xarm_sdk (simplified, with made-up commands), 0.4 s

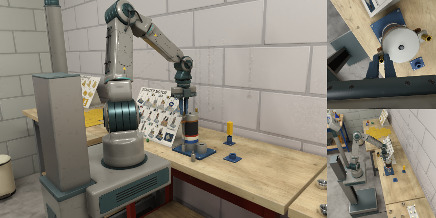R 456 86 208, 0 0 -100, 93 -37 0, 10. Base. Camera -403 -743 500, 65 73 -22, 74 -67 -3
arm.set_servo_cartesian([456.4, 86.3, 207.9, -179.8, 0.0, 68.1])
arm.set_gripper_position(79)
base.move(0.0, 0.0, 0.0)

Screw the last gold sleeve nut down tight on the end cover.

arm.set_servo_cartesian([456.4, 86.4, 207.8, -179.8, 0.0, 68.1])
arm.set_gripper_position(171)
